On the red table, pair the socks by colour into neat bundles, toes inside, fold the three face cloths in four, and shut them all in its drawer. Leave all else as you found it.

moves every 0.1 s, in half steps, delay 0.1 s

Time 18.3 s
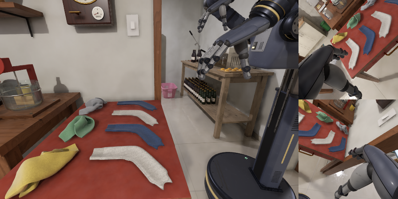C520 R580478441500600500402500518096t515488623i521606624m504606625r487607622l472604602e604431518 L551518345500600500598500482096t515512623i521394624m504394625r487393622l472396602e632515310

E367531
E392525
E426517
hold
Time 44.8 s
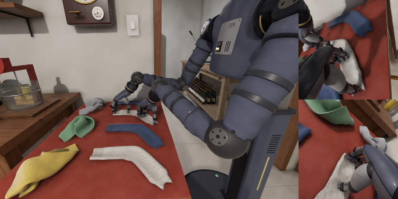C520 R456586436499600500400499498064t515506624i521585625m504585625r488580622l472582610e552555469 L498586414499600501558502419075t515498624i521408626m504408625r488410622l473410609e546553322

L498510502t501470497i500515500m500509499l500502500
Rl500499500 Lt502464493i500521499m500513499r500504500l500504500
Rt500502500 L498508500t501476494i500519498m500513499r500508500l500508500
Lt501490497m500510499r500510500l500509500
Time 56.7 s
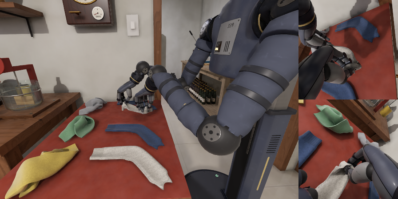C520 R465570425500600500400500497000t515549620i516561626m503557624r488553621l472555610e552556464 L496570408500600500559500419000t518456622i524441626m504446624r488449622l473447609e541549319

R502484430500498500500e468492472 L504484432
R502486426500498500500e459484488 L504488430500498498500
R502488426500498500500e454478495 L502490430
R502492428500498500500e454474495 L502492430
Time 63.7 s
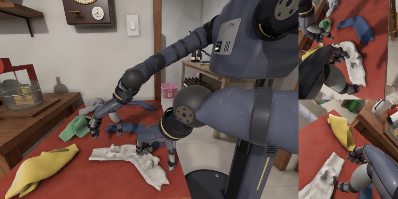C520 R461569359499600500401499489066t515506624i521587625m504587625r488588621l473588610e508517441 L506571327500600500565500424076t515498624i522408625m504408625r487407622l473410609e579509257

R508476580500494498500e493488587 L510480471500494500500
R507480594500494500500e501492600 L512484465500492500500
R508484604500492500500e514500607 L514486461500492500500
R510490606500492498500 L514492461500492498500
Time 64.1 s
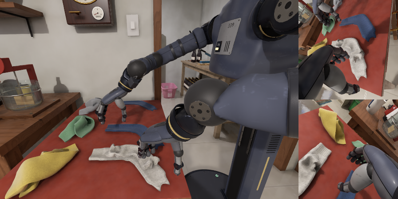C520 R463565378499600500401499484066t515506624i521587625m504587625r488588621l473588610e509516461 L508567320500600500569500427076t515498624i522408625m504408625r487407622l473410609e582496253

R507492596502494498500 L512494465500492500500
R506496572502494500500 L509498473500494500500
R504500544 L505500482500496500500
R501502520
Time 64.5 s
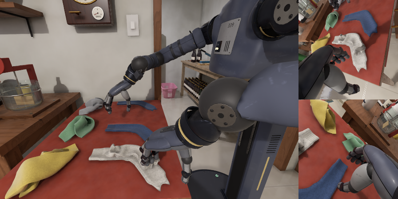C520 R464564394499600500402499480066t515506624i521587625m504587625r488588621l473588610e513515475 L510566314500600500572500430076t515498624i522408625m504408625r487407622l473410609e583486252

R500500506500500498500
hold
hold
hold
Re512528493
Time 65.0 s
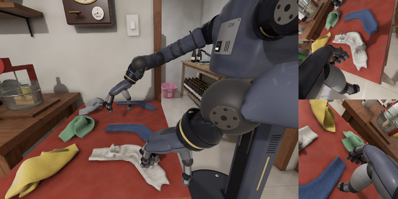C520 R465564395500600500402500480066t515506624i521587625m504587625r488588621l473588610e514515478 L510566314500600500572500431076t515498624i522408625m504408625r487407622l473410609e583484251

Re527560486
R500502500e537576478
Re541574472
Re542570466
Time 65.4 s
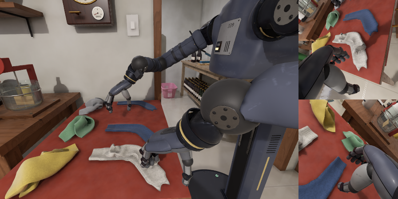C520 R464564395500600500402500480066t515506624i521587625m504587625r488588621l473588610e521529473 L510567314500600500572500431076t515498624i522408625m504408625r487407622l473410609e583484251

Re544568462
Re546566453
Re547560447
Re549554441
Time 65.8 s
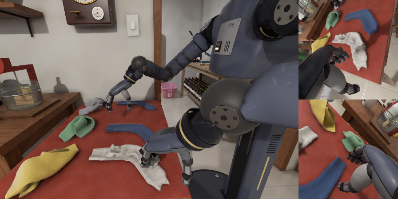C520 R464564395500600500402500480066t515506624i521587625m504587625r488588621l473588610e530543464 L510567314500600500572500431076t515498624i522408625m504408625r487407622l473410609e583484251

Re549550435
Re548544431
Re539532442
hold
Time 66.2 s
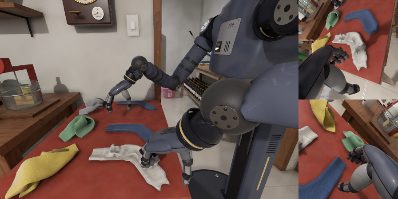C520 R464564395500600500402500480066t515506624i521587625m504587625r488588621l473588610e540552450 L510567314500600500572500431076t515498624i522408625m504408625r487407622l473410609e583484251

hold
hold
L500500500
hold
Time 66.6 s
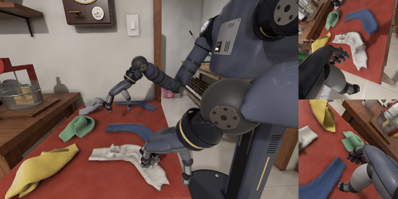C520 R464564395500600500402500480066t515506624i521587625m504587625r488588621l473588610e540552450 L510566314500600500572500431076t515498624i522408625m504408625r487407622l473410609e583484251

hold
hold
hold
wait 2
Le500502500
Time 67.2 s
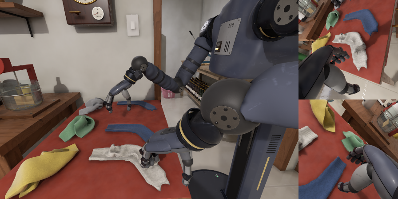C520 R464564395500600500402500480066t515506624i521587625m504587625r488588621l473588610e540552450 L510567314500600500572500431076t515498624i522408625m504408625r487407622l473410609e583484251

Le518534501
Le538566506
Le553592513
Le553598521
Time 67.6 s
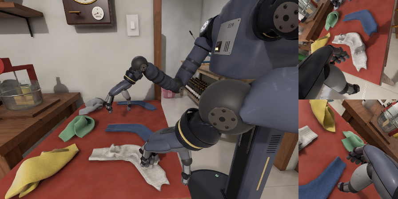C520 R464564395500600500402500480066t515506624i521587625m504587625r488588621l473588610e540552450 L510567314500600500572500431076t515498624i522408625m504408625r487407622l473410609e588495253

Le541592526
Le532590532
Le528590539
Le522588545
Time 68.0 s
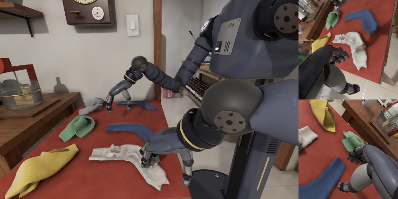C520 R464564395500600500402500480066t515506624i521587625m504587625r488588621l473588610e540552450 L510567313500600500572500431076t515498624i522408625m504408625r487407622l473410609e596514259

Le517586551
Le511584555
Le507582560
Le502578566
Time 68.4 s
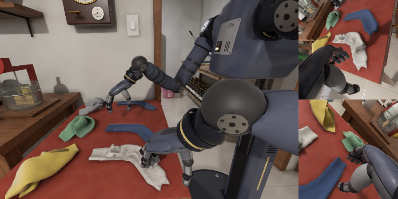C520 R464564395500600500402500480066t515506624i521587625m504587625r488588621l473588610e540552450 L510567313500600500572500431076t515498624i522408625m504408625r487407622l473410609e599532271

Le496574570
Le492562565
hold
hold
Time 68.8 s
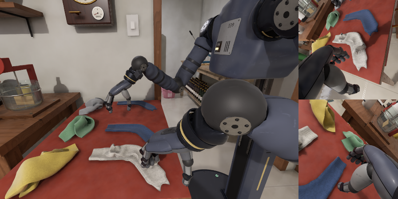C520 R464564395500600500402500480066t515506624i521587625m504587625r488588621l473588610e540552450 L510567314500600500572500431076t515498624i522408625m504408625r487407622l473410609e599545283

hold
R502500502 L494500506500496500500i499501500m500501500r500501500l499497499
R504498506e497498514 L483498515500492500500t500498500r500503500l499499500
R507498512e495496524 L467498526500486500500t500494500i500504500m500502500l499499500e465520518
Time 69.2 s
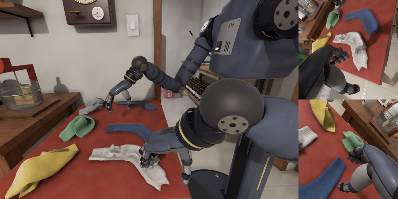C520 R465564395500600500402500480066t515506624i521587625m504587625r488588621l473588610e540552451 L508567315500600500574500433075t515498624i521408625m504408625r487408622l473409609e597545284

R509498516e496494530 L454500537500480500500t500496500i500504500m500503500r500503500l500502501
R513498523e498494540 L442502547500476500500t500493500i500504500r500503500
R516496529e499492548 L437502552500474500500t501484499i500509500m500506500r500505500l500504501
R518496533e505496546 L437500552500472500500t500497500i500504500l500503500
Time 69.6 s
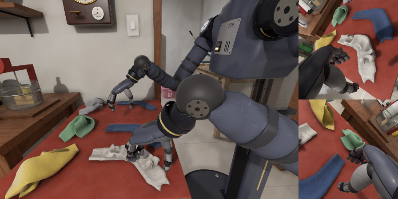C520 R467563400500600500402500480066t515506624i521587625m504587625r488588621l473588610e540550459 L497567324501600500584500446061t515489624i521414625m504412625r487412622l473411609e585551290

R518498535 L439500551500470500500t500491500i500506500r500506500l500505500
R520498537 L441500551500470502500t499504500i500501500m500503500r500503500l500501500
R520498541 L443502549500470502500t500496500i500503500m500501500r500505500l500504500
R522500543 L447504549500470502500t501488499i500507500m500504500
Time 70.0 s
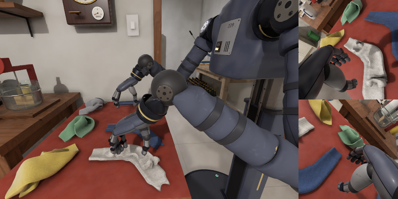C520 R472563408500600500402500480066t515506624i521587625m504587625r488588621l473588610e543551467 L484567335500600500594500466053t515485624i521419625m504416625r487418622l473415610e572556302

R522500545 L447506549500470500500t500497500i500505500m500505500r500505500
R523500553 L445512551500468500500i500504500r500504500l500503500
R525500559 L443520553498466500500t499502500i500503500m500505500r500505500l500504500e455506565
R527500563 L451530551498468502500m500505500r500504500e465500548
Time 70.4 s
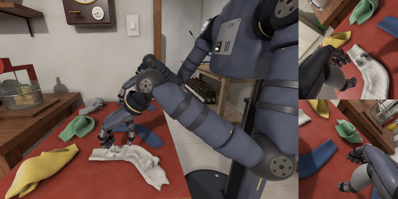C520 R477563419500600500402500480066t515506624i521587625m504587625r488588621l473588610e550551476 L472570346501600500599499489043t515481624i521425625m504422625r488423622l473420609e562558316

R527500561 L458538542500472502500t500499500m500505500l500503500e473496522
R527500547 L475548525500484502500t500496500i500502500m500501500e488498505
R524500533 L489550511500494502500t501489498i500506499m500501499e501498490
R517498519 L498544502t500499500i500501500m500501500l500501500e509500487
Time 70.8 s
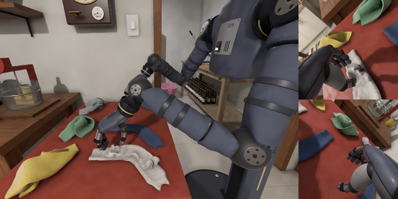C520 R482563429500600500402500480066t515506624i521587625m504587625r488588621l473588610e558550485 L466579352500600500600500502035t515476624i521428625m504425625r488426622l473423609e558557318

R511500509 L500530498t500504500i500498500
R504500504 L500516500500500500500
Lt500504501
hold
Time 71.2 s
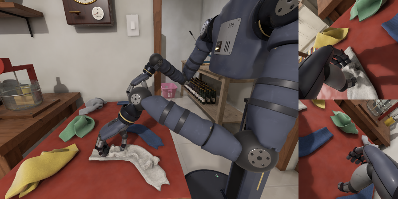C520 R484563431500600500402500480066t515506624i521587625m504587625r488588621l473588610e559549487 L466583352500600500600500502038t515480624i521426625m504427625r488426622l473424609e559558317

hold
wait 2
L500502500
L500504500
L502506500
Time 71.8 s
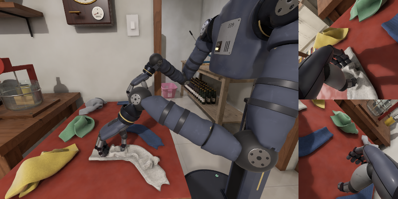C520 R484563431500600500402500480066t515506624i521587625m504587625r488588621l473588610e559549486 L466584352500600500600500502039t515480624i521426625m504427625r488426622l473424609e559558317

hold
L500504500
L500506500
L500506500
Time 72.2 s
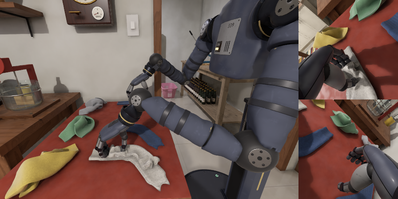C520 R484563431500600500402500480066t515506624i521587625m504587625r488588621l473588610e559549486 L466585352500600500600500502039t515480624i521426625m504427625r488426622l473424609e560558317

L500506500
L500506500
Lt500499500
L502506500
Lm500499501
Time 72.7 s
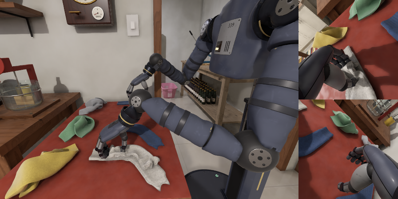C520 R484563431500600500402500480066t515506624i521587625m504587625r488588621l473588610e559549486 L466585352500600500600500502039t515480624i521426625m504427625r488426622l473424609e560558317

hold
Li500500501
L500506500
Lm501499501
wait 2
Li500500499m500499500
hold
Lt501502499i501497499m500496500r500498500l500498500
L498506500t501502500
L494506498t501505500i500495501m500492501r500496500l500495500
L494506498t501505501i500495501m500492501
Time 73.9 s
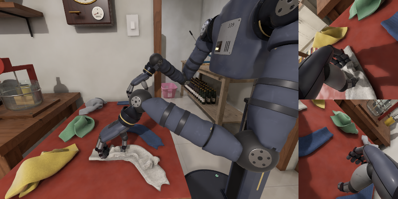C520 R484563431500600500402500480066t515506624i521587625m504587625r488588621l473588610e559549486 L466585352500600500600500502042t515482624i522425625m504426625r488424622l473422609e560558317

L494506500t500507500i500493500m500489501r500495500l500495500
L494508500t500507500i500494500
L494508500t500509499i500492499m499490500r500495500l500496500
L494506498t501508500m499491501
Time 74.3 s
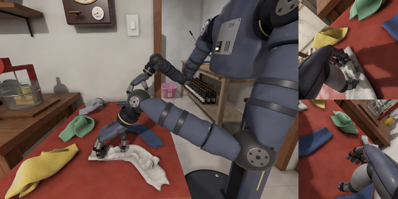C520 R484563431500600500402500480066t515506624i521587625m504587625r488588621l473588610e559549486 L465585352500600500600500502053t515487624i521418625m504419625r487419622l473417610e559558318

L492506498t501510500i499493500m499488501r500495500l500497500
L492506498t501509500i499495500m500490500l500497500
L494508498t501510500i500496500m500487500r500495500l500495499
L494506498m500489500
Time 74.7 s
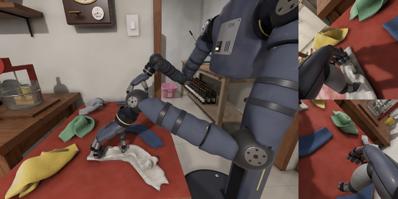C520 R484563431500600500402500480066t515506624i521587625m504587625r488588621l473588610e559549486 L463585352500600500600500502068t515495624i521411625m504413625r487414622l472412609e558557318

L494506498t500509499i500496500m500487500r500495500l500496499
L494506500m500496500
L496506500t500508499i500494500m500498500r500495500l500496499
L496506498m500500501r500497500
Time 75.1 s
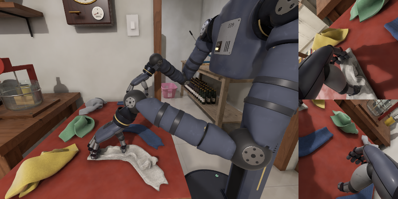C520 R484563431500600500402500480066t515506624i521587625m504587625r488588621l473588610e559549486 L462586352500600500600500502082t515502624i521407625m504402625r487409622l472408608e557557318

L494506498t500507500i500494500m500497501r500495500l500495498
L494506498i500498500
L494506498t500506499i500499500m500493500r500495500l500496498
L494506498t500504499l500498499
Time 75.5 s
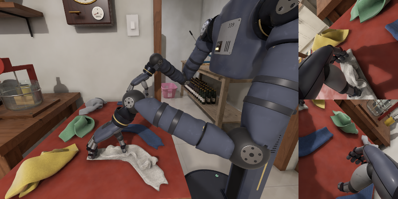C520 R484563431500600500402500480066t515506624i521587625m504587625r488588621l473588610e559549486 L461586352500600500600500502090t515508624i521401625m504404625r487404622l472403606e556557319

L496508498
Lt500501500
Lt500499501m501495500
Lt500498501
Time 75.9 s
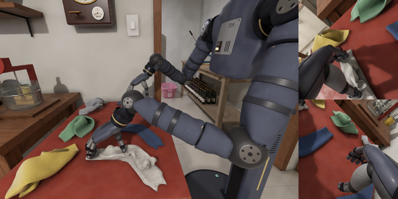C520 R484563431500600500402500480066t515506624i521587625m504587625r488588621l473588610e559549486 L460586352499600500600501502093t515510624i521402625m504401625r487401622l472402606e555556319

Lt500497501
hold
Lt500496501m500497500
Lt500496500
L500502498t500496500m500498500
L500492498t501496500
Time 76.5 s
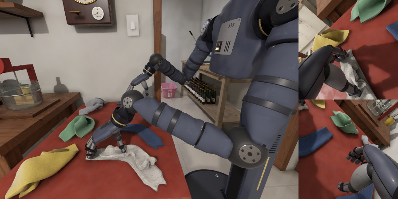C520 R484563431500600500402500480066t515506624i521587625m504587625r488588621l473588610e559549486 L460586352500600500600500502091t515507624i521402625m504400625r487401622l472402606e555556319

L502474498t501497500m500499500
L504452498m500502500
L512446493500502500500t500497500i500502500m499500500r500504500l500502501
L521454485500508500500t499500500m500505500r500502500l500499500
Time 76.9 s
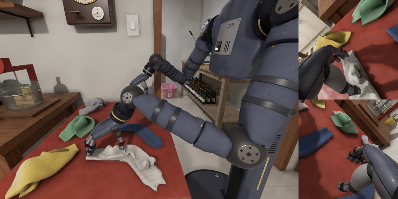C520 R484563430500600500402500480066t515506624i521587625m504587625r488588621l473588610e559549486 L461579352500600500600500502088t516503624i521402625m504399625r487401622l472403606e554556318

L535466476500516500500t499497500i500505500m500505500r500504500l500503501
L546472465500524500500r500503500l500502501
L558476457500532498500t500494500i500506500m500505500r500505500l500505502
L563480452500536498500t500494500i500506500m500505500r500505500
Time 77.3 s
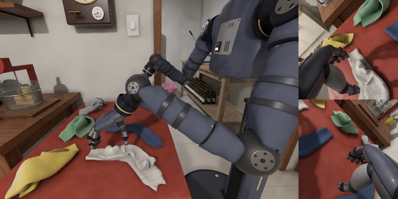C520 R484563431500600500402500480066t515506624i521587625m504587625r488588621l473588610e559549486 L469572346500600500599500489080t515500624i521407625m504404625r487406622l473407608e560555307

L564486454500538500500t500494500i500506500m500511500r500505500l500504501
L560490459502536500500t500495500i500506500m500505500r500505500l500505501
L556494461502534498500t500495500i500506500m500505500r500505500l500506500
L552498465500532498500t500495500i500505500m500505500r500505500
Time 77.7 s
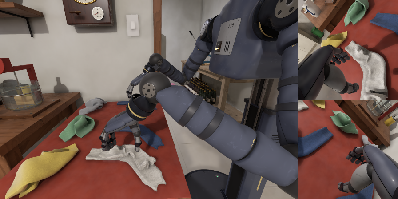C520 R484563430500600500402500480066t515506624i521587625m504587625r488588621l473588610e559549486 L480569337500600500594500466066t515494624i521413625m504413625r487411622l473412609e568552295

L548502469500530500500t500495500i500505500r500505500l500504500
L546502469500530500500t500495500i500504500m500505500r500505500l500503500
L545502472500530498500t500496500i500505500m500505500r500505500l500505500
L545502472500528498500t500496500m500505500r500505500
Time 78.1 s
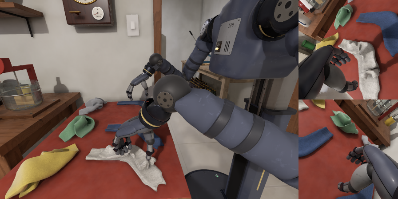C520 R484563430500600500402500480066t515506624i521587625m504587625r488588621l473588610e559549486 L492569329500600500582500442053t515487624i521420625m504418625r487418622l473418609e580544281

L541504474502526500500t500496500i500504500m500505500r500505500l500504500
L535504478502524500500t500496500m500504500r500504500l500502500
L527504484500520500500t500501500i500499500m499500500r500503500l500502500
L520504491500514498500t501493500i500504500m500502500
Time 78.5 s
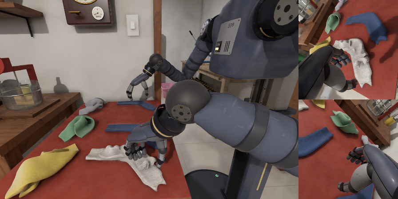C520 R484563430500600500402500480066t515506624i521587625m504587625r488588621l473588610e559549486 L500569324500600500570500428044t515483624i521424625m504424625r487424622l473422609e587538275

L512502495500508498500t500498500i500501500
Lt500493499i500504500m500503499
Lt500501500i500499500m500501500
hold
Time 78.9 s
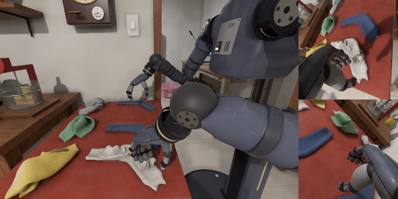C520 R484563430500600500402500480066t515506624i521587625m504587625r488588621l473588610e559549486 L502570323500600500566500425037t515478624i521427625m504426625r487425622l473423609e587537274

Li500499500
L498502502
L496502504
L495502512500502500500t500502500i500499500m500498500r500499500l500499500
L493504520500504500500
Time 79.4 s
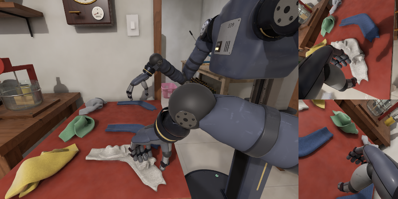C520 R484563430500600500402500480066t515506624i521587625m504587625r488588621l473588610e559549486 L502570325500600500565500424040t515481624i521426625m504425625r487425622l473423609e586538274

L489506525500506500500t500503500i500498500m500498500r500498500l500497500
L488510529500508500500i500498500l500498500
L490512529500506500500t500502500i500498500m500498500r500498500l500498500
L491514525500506500500
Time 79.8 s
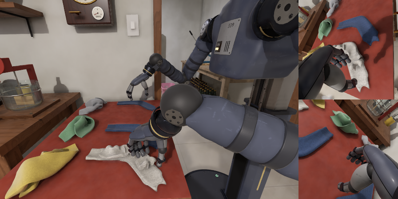C520 R484563430500600500402500480066t515506624i521587625m504587625r488588621l473588610e559549486 L500572330501600500562499421045t515483624i521423625m504423625r487423622l472421609e582541277

L491514521t500501500i500499500r500498500l500499500
L493516516500504502500i500499500r500499500l500499500
L497518510
L498520504
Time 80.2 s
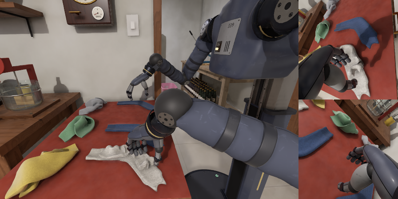C520 R484563430500600500402500480066t515506624i521587625m504587625r488588621l473588610e559549486 L498576334500600500559500420047t515484624i521422625m504422625r487421622l472420609e580543279

L500526502
L500530502
L500528502
L500520500
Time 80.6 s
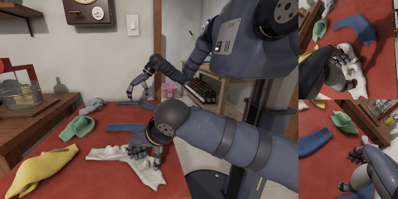C520 R484563430500600500402500480066t515506624i521587625m504587625r488588621l473588610e559549486 L498581334500600500559500420047t515484624i521422625m504422625r487421622l472419609e581544281

L498510504
L492502508
L487500515e485512517
L483500523
